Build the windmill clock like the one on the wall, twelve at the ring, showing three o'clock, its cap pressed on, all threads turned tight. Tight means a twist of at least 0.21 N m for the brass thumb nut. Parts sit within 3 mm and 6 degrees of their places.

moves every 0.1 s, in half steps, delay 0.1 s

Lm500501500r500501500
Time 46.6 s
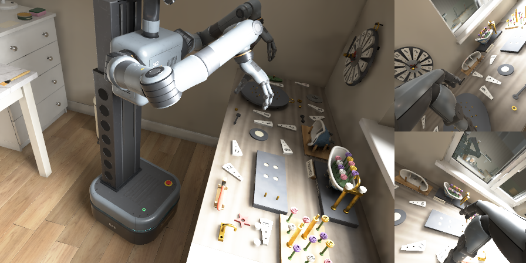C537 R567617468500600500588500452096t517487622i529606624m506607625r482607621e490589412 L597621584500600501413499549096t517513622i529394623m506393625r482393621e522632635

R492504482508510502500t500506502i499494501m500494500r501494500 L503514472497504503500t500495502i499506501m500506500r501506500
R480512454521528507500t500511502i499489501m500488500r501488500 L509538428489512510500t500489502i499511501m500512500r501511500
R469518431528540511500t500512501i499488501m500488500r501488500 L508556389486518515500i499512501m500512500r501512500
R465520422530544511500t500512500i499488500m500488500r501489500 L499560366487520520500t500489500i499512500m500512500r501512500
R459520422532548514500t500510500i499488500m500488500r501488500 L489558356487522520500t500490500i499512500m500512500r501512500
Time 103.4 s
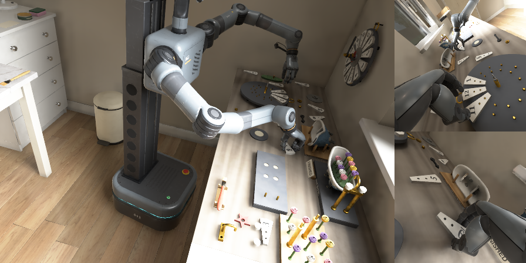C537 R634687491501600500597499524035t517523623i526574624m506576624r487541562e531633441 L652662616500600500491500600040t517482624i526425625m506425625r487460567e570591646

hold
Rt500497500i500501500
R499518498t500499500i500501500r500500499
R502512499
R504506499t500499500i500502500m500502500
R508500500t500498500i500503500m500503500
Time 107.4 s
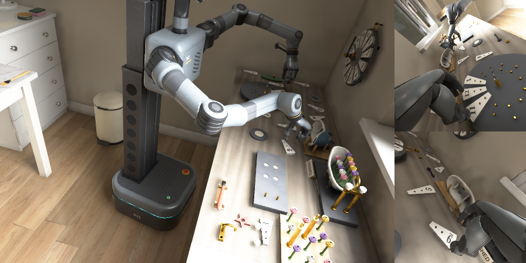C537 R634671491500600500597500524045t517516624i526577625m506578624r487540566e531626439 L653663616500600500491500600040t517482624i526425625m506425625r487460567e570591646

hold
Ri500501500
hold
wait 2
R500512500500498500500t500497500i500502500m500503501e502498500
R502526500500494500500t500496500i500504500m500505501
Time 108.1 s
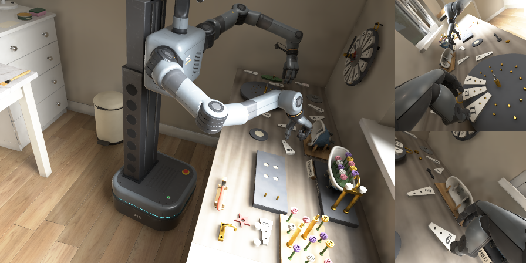C537 R634670491500600500597500525046t517515624i526578625m506578624r487540566e532625439 L653663616500600500491500600040t517482624i526425625m506425625r487460567e570591646

R502544499500490500500t500496500m500504500
R502558499500488500500
R501562496500490500500
R501556496500492498500
R500544498
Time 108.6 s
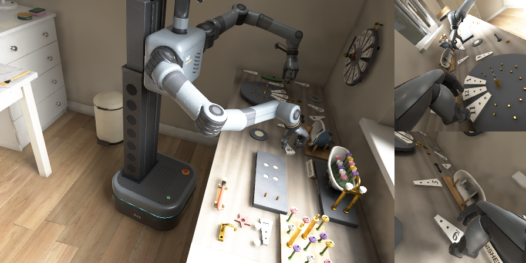C537 R634685490500600500594500534054t516511624i527582625m506582624r487540566e531631441 L653663616500600500491500600040t517482624i526425625m506425625r487460567e570591646

R500532500
R500520500
R498522500500500502500
Ri500502500
Rt501501500
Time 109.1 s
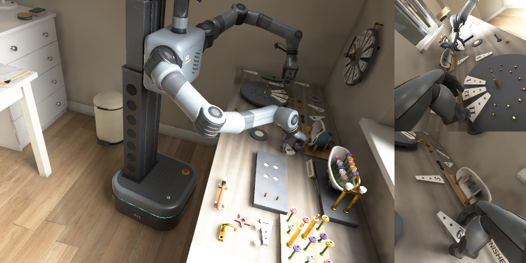C537 R635687490501600500594499534055t516510624i527581625m506582624r487540566e531632441 L652662616500600500491500600040t517482624i526425625m506425625r487460567e570591646

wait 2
R497518497t501504500i500499500m500499500
R495514497t501513499i500494499m500494499r500500498
R493506496t502521497i499489499m500490498r500500497
R491500496t502524496i499487499m500490498
R493500496t501514498i500494500m500494499r500500497
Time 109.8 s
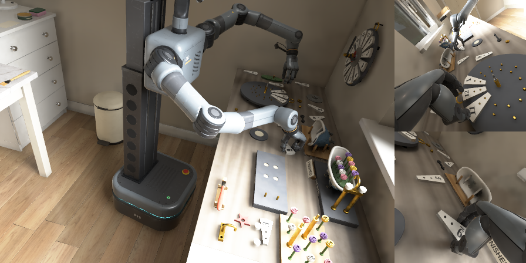C537 R634687490500600500594500534034t517525622i526575624m506576623r487540564e530632440 L653663616500600500491500600040t517482624i526425625m506425625r487460567e570591646

R495502497t500504500i500494500m500495500r500500497
R498508500t500496501i500498500m500499501
R498514500t499493501i500500501m500501501r500501498
R498518500r500501500
R498522500i500501500r500500502
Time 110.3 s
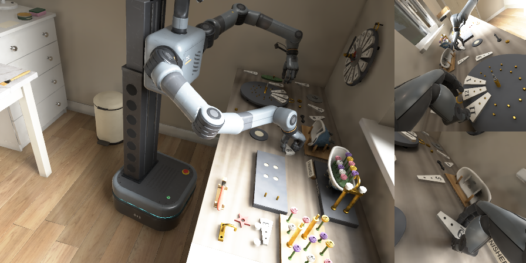C537 R633687490501600500594499534037t517521623i526573625m506576624r487541560e530633440 L653662616500600500491500600040t517482624i526425625m506425625r487460567e570591646

Rr500500504
hold
Rt500493501i501506500m500504500r500500503
hold
hold
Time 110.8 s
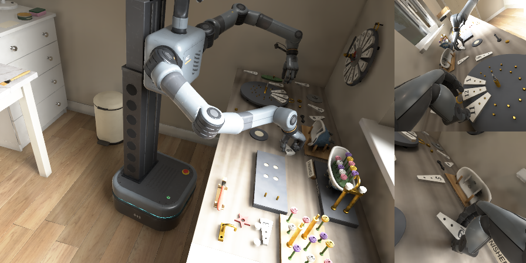C537 R633687490501600500594499534039t517521623i526575624m506577624r487541565e530633440 L653662616500600500491500600040t517482624i526425625m506425625r487460567e570591646

R499518498m500501501
R500514498t500494501i500502501r500500501
R504506501i500501501m500499501
R506500501
R506502501t500496500m500501500e507494504
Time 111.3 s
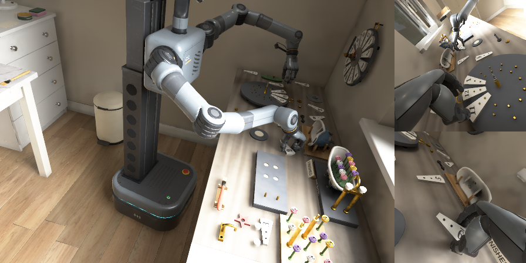C537 R634687490500600500594500534043t517517624i526576625m506577625r487541566e531632441 L653662616500600500491500600040t517482624i526425625m506425625r487460567e570591646

R506504501t500498500i500502500e507494504
R502508500t501500500i500503500
R500514500t500501500
R500518500i500504500
R500522500
